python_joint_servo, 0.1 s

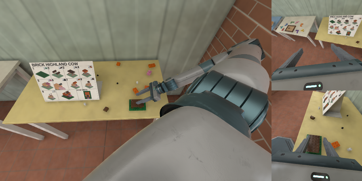R joints -5 80 -50 116 -5 0 -128, 401 -349 77, 52 57 -64, 74 -67 0, 60. L joints 92 82 -45 139 91 -96 -142, 462 397 594, 68 -3 -73, -24 -95 -18, 128. Torso joints 805. Base. Head -43 55. Camera 106 -49 779, 42 -39 -82, -68 -73 0
right.servo_j([-0.092, 1.391, -0.868, 2.032, -0.092, 0.007, -2.232])
right.gripper.move(0.060)
left.servo_j([1.606, 1.430, -0.783, 2.429, 1.586, -1.667, -2.485])
left.gripper.move(0.128)
torso.move(0.805)
base.move(0.000, 0.000, 0.000)
head.move(-0.751, 0.960)

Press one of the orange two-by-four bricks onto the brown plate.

right.servo_j([-0.369, 1.454, -0.561, 2.013, -0.034, 0.062, -2.222])
head.move(-0.748, 0.960)
